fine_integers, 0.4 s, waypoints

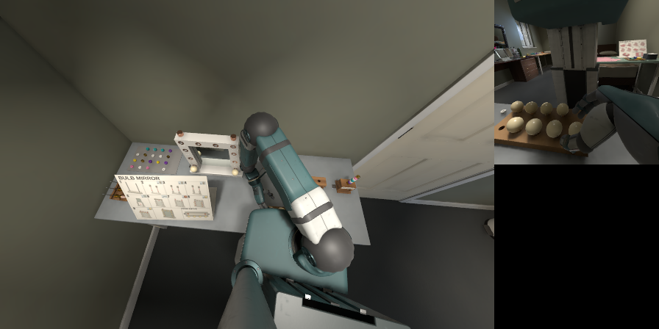R 248 113 102, -5 -71 -70, -100 3 5, 45, tips 15 17 124, 21 77 125, 4 77 125. Base. Head 12 62. Camera 3 187 949, 46 10 -88, 22 -98 0
24832,11266,10233,17360,-17447,6681,4548,1537,1658,12416,2091,7696,12525,383,7717,12513,0,0,0,2178,10825

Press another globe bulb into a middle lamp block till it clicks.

23510,5132,10226,15149,-15618,3258,4535,1544,1620,12427,2108,7781,12541,403,7763,12567,-6,0,1,2171,10825
